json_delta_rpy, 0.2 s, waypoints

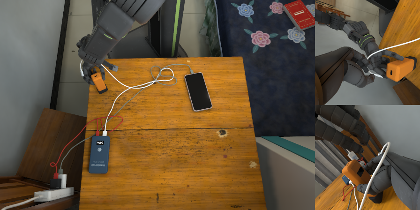R 356 255 730, 12 97 -20, 99 -12 3, 30, tips 13 16 105, 20 59 105, 5 58 106, -8 35 50, -18 34 45. L 360 224 802, 54 -7 -84, 52 81 27, 10, tips 13 -28 103, 20 -50 104, 5 -52 104, -8 -34 55, -18 -33 50. Base. Camera 364 714 1551, -17 -29 -94, -85 53 0

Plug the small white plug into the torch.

{"right": {"position": {"x": -0.1, "y": 0.1, "z": 0.1}, "grip": 0.19, "thumb": {"thumb_x": 0.0, "thumb_y": 5.0, "thumb_z": -1.0}, "index": {"index_x": 0.1, "index_y": -2.3, "index_z": 0.0}, "middle": {"middle_x": 0.0, "middle_y": -3.0, "middle_z": -1.0}, "ring": {"ring_x": 0.0, "ring_y": -1.0, "ring_z": 2.0}, "little": {"little_x": 0.2, "little_y": -0.9, "little_z": 1.4}}, "left": {"position": {"x": -5.9, "y": -15.2, "z": 1.9}, "rotation": {"roll": -7.9, "pitch": 5.5, "yaw": 5.6}, "grip": 0.00, "thumb": {"thumb_x": 1.0, "thumb_y": -11.0, "thumb_z": -3.0}, "index": {"index_x": -1.0, "index_y": 4.0, "index_z": -1.0}, "middle": {"middle_x": 0.0, "middle_y": 6.0, "middle_z": -1.0}, "ring": {"ring_x": 0.0, "ring_y": 0.0, "ring_z": -2.0}, "little": {"little_x": 0.0, "little_y": 0.0, "little_z": -1.0}}}
